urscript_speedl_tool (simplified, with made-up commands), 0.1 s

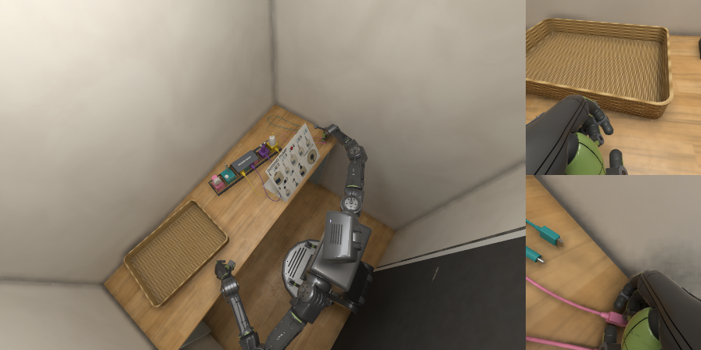R 339 1448 1015, -17 98 -11, 31 16 94, 13, tips 17 27 107, 17 67 108, 7 43 75, -10 40 66, -21 39 59. L -283 1351 157, 23 84 48, 96 -13 -23, 11, tips 17 -29 106, 17 -66 108, 6 -44 74, -10 -40 66, -21 -39 60. Base. Camera 1449, -6 89 45, 100 7 0

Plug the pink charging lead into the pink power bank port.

right: speedl(in_tool([-0.014, 0.000, -0.007, 0.00, 0.00, 0.00]), a=5)
right: rq_move(237)
right: set_thumb([0.005, 0.021, -0.001])
right: set_index([0.008, -0.025, 0.001])
right: set_middle([0.000, 0.000, 0.000])
right: set_ring([0.000, 0.000, 0.000])
right: set_little([0.000, 0.000, 0.000])
left: speedl(in_tool([0.000, 0.000, 0.000, 0.00, 0.00, 0.00]), a=5)
left: rq_move(226)
left: set_thumb([0.000, 0.000, 0.000])
left: set_index([0.000, 0.000, 0.000])
left: set_middle([0.000, 0.000, 0.000])
left: set_ring([0.000, 0.000, 0.000])
left: set_little([0.000, 0.000, 0.000])
set_base([0.000, 0.000, 0.00])
